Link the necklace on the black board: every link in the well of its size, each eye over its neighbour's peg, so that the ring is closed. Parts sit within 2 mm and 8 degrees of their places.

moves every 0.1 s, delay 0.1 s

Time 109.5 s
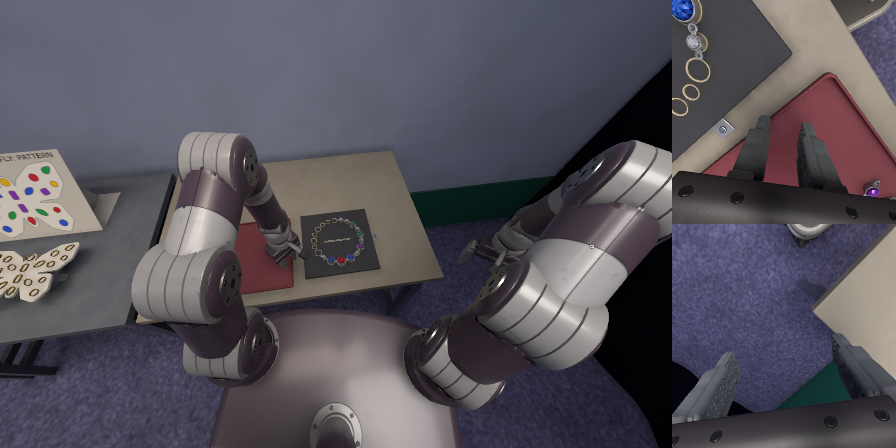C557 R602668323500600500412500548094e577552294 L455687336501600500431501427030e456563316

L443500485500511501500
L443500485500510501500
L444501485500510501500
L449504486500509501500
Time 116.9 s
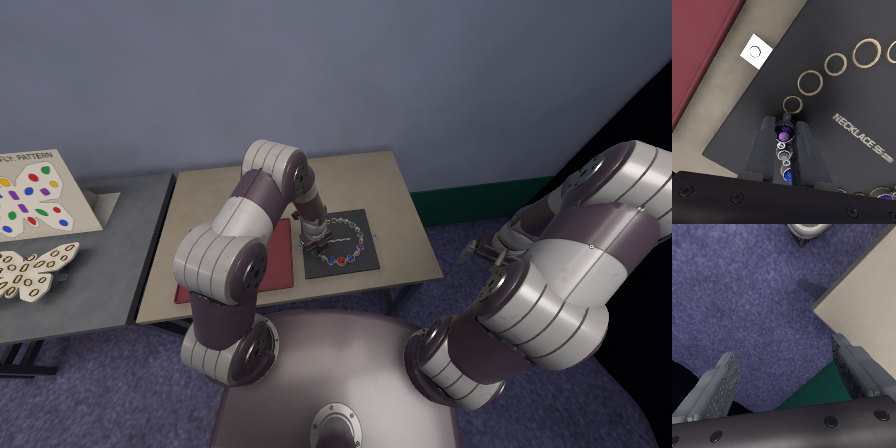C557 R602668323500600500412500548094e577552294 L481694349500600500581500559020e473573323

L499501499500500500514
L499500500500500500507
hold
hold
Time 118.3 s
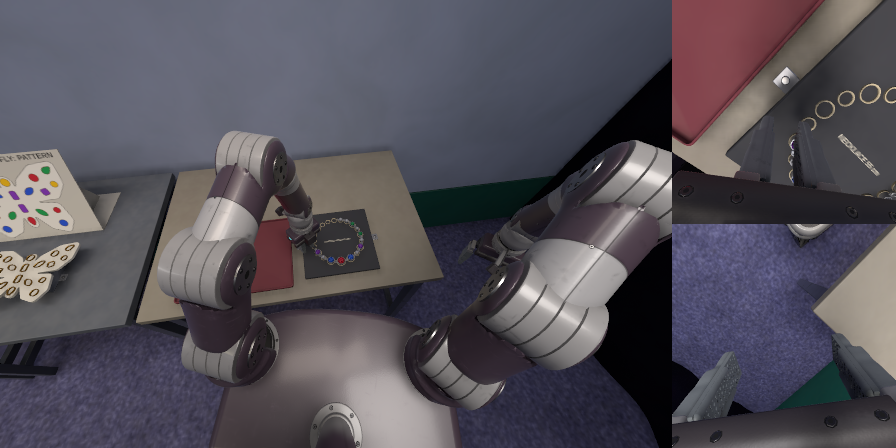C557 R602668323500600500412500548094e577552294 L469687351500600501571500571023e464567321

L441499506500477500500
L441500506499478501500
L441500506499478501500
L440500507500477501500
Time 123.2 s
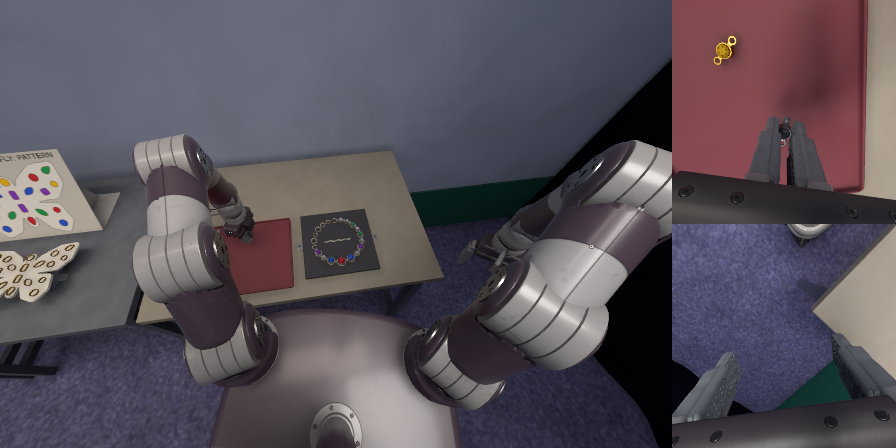C557 R602668323500600500412500548094e577552294 L422687358499600500526500597013e433571323

L557499496499528499500
L557499496500528499500
L557500495500528498500
L556500496500528498500
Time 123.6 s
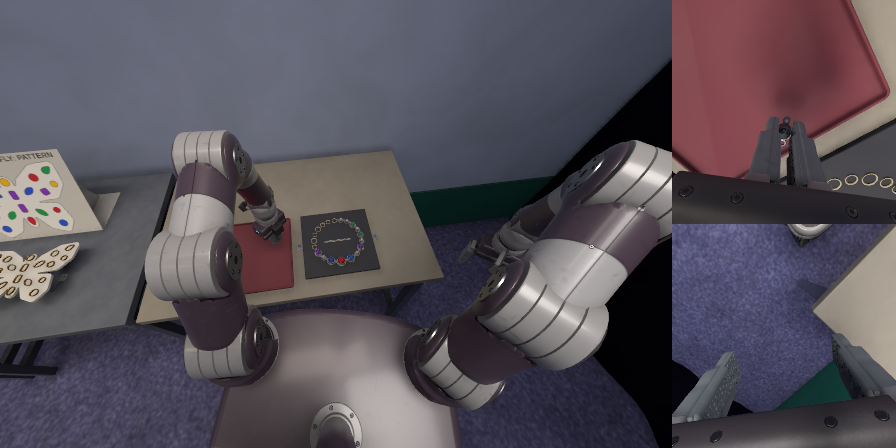C557 R602668323500600500412500548094e577552294 L447686357499600500564500577013e448568324

L555501496500528499500
L550503496500525499500
L543505497500522499500
L531506498500516499500
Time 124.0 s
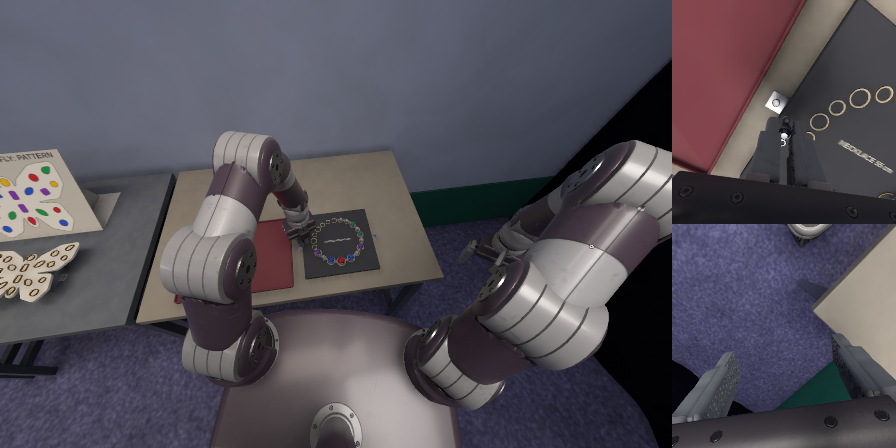C557 R602668323500600500412500548094e577552294 L470688356499600500589501546013e463569323

L520507499500510499500
L510505499500505499500
L503501499
L500499499500500499500
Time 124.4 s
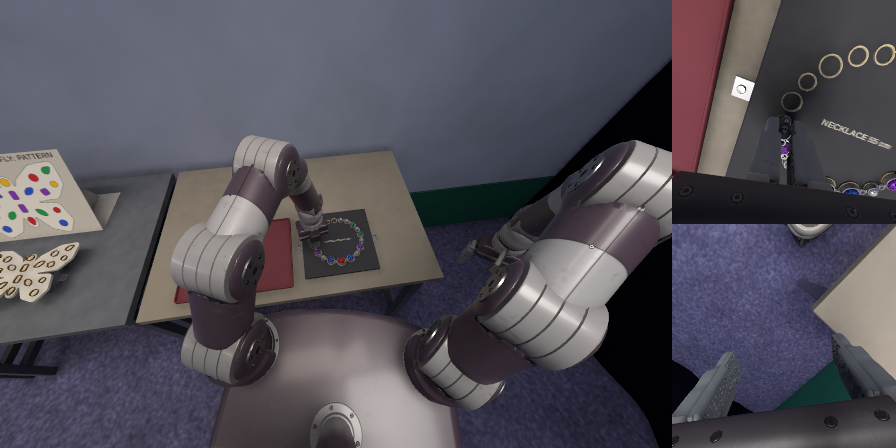C557 R602668323500600500412500548094e577552294 L478690355499600500594500534013e470571324

L499499499
hold
hold
hold
L499504499500499500500
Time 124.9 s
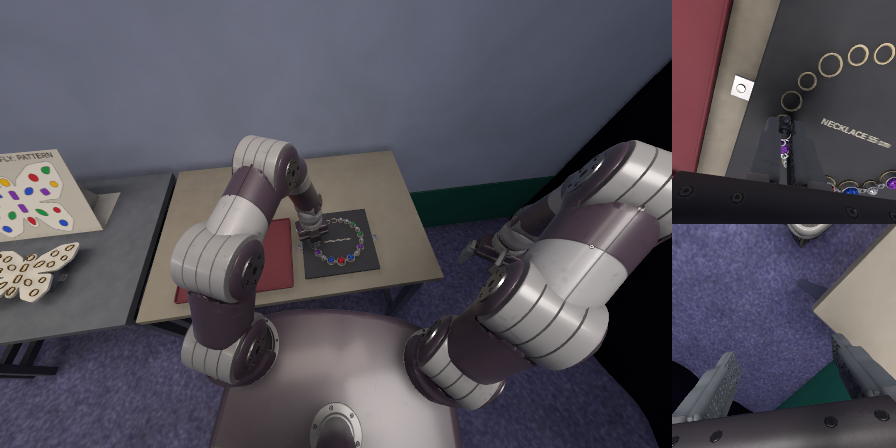C557 R602668323500600500412500548094e577552294 L478690355500600500594500534013e470571324

L499509499
L499509499
L499506499
L499504499
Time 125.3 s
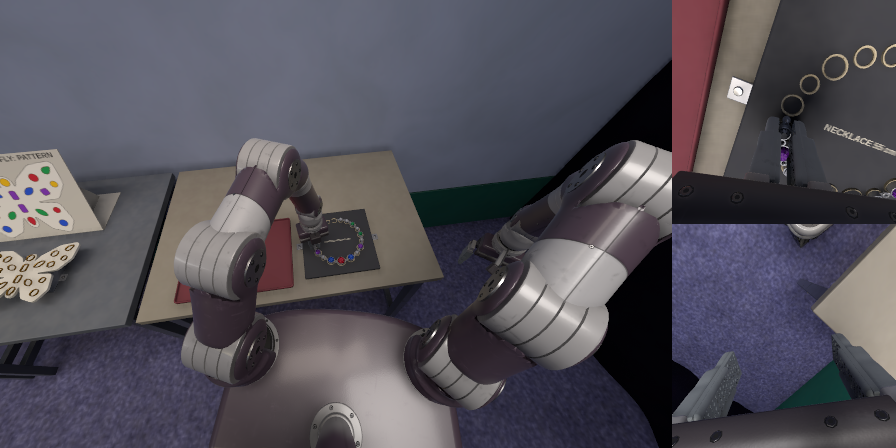C557 R602668323500600500412500548094e577552294 L478693355500600500594500535013e470574325

L499502499
hold
L499500500500500500514
L499500500500500500507
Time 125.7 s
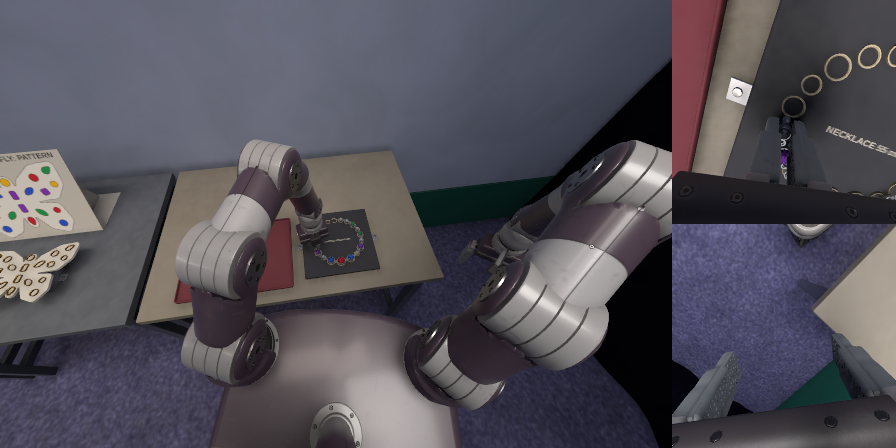C557 R602668323500600500412500548094e577552294 L478694355500600500594500535013e470575326

hold
L500499499500500500496
hold
hold
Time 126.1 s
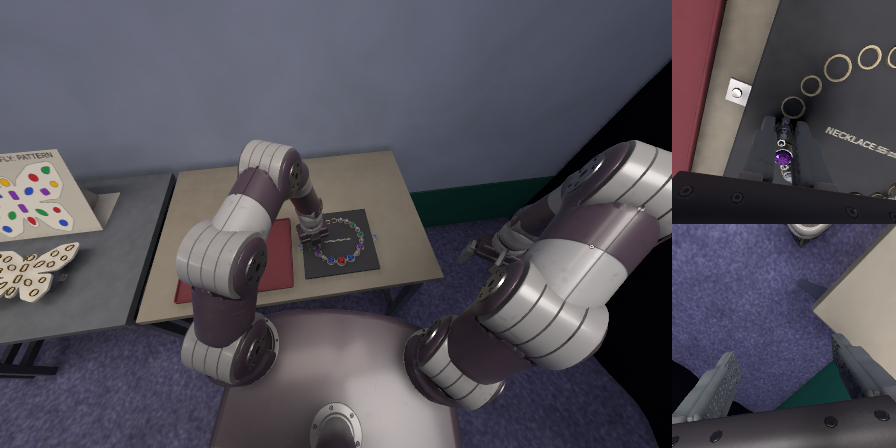C557 R602668323500600500412500548094e577552294 L478694355500600500594500535023e470575326

L499499499501500500497
hold
hold
hold
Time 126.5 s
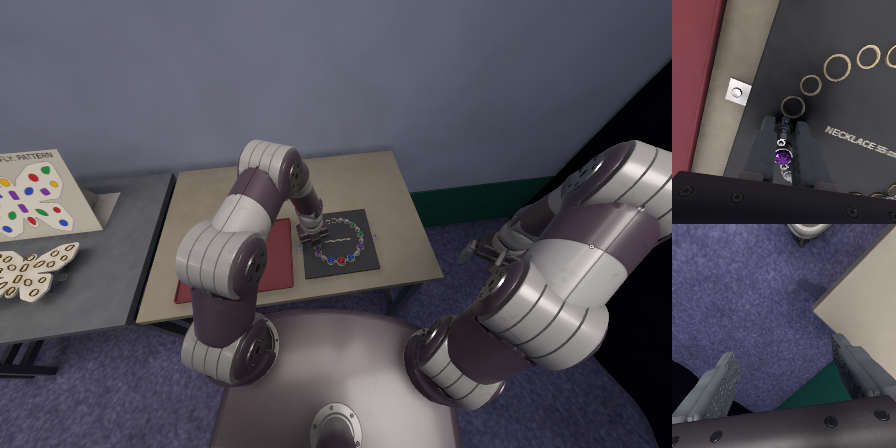C557 R602668323500600500412500548094e577552294 L478694355500600500594500535020e470575326

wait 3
L498500499
hold
L499499499
hold
hold
L499491499
L498484499500499500500
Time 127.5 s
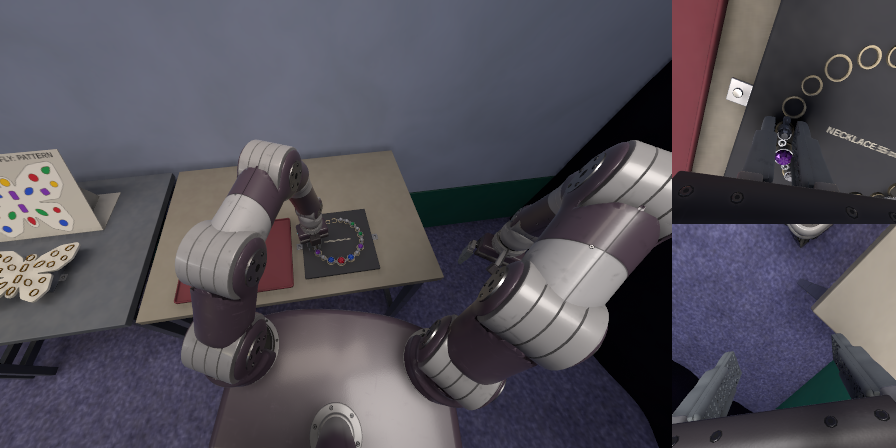C557 R602668323500600500412500548094e577552294 L478694355500600500594500535020e470575326

L492484497500494500500
L484487494500488500507
L473491490499480500500
L462494487499471500500
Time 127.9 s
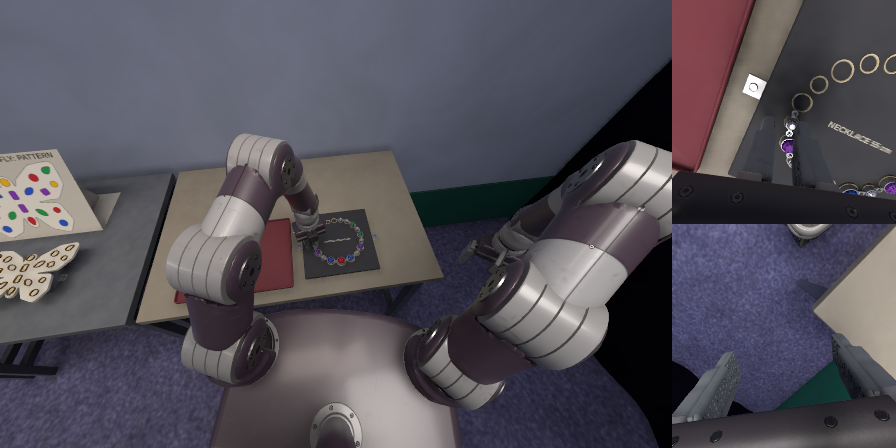C557 R602668323500600500412500548094e577552294 L474688354500600501590500543027e467569323

L453497484500463500500
L447498482500459500500
L445499481500458501500
L444499481500457501500
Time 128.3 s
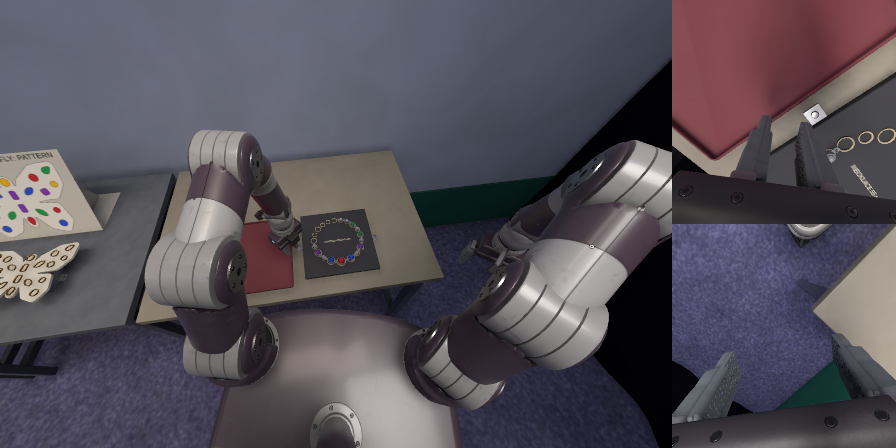C557 R602668323500600500412500548094e577552294 L455687348501600500557499582027e454565320

L445499482500457501500
L444500481499456501500
L445500481499457501500
L444500480499457501500
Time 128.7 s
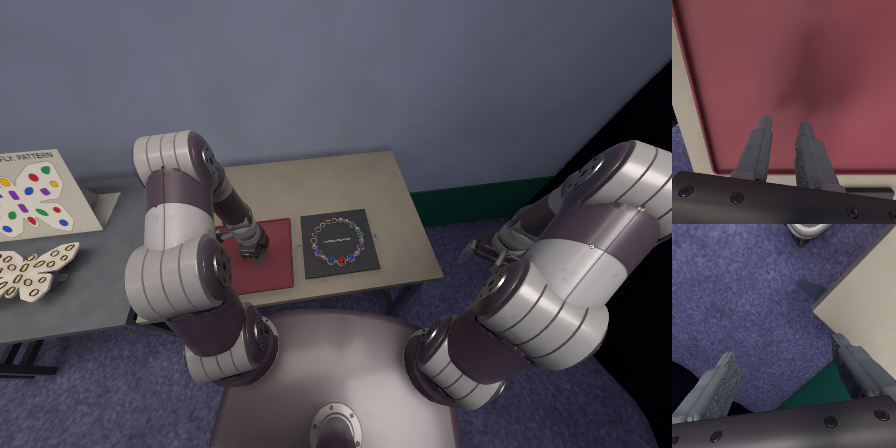C557 R602668323500600500412500548094e577552294 L431686340501600501495499600027e438564316

L444500481499456501500
L445500481499457501500
L444501481499457502500
L444502482499457502500
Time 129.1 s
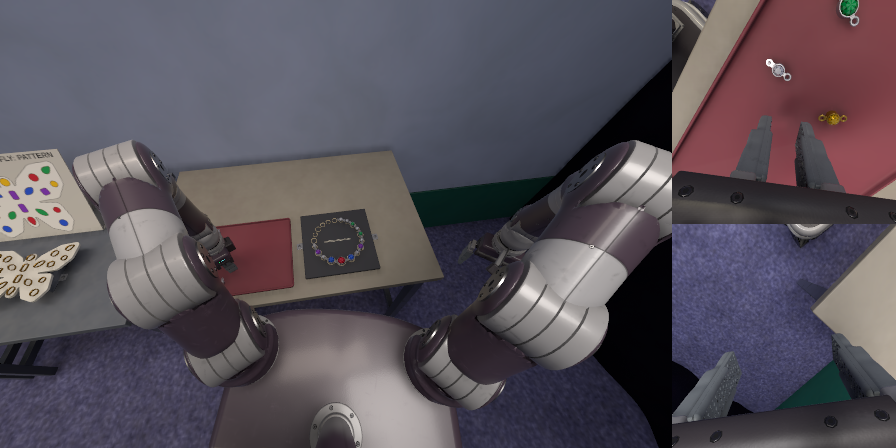C557 R602668323500600500412500548094e578552294 L408687332502600501435501576027e422565310

L450504483499461501500
L458506485499467501500
L469509489499476501500
L479510493500484501500
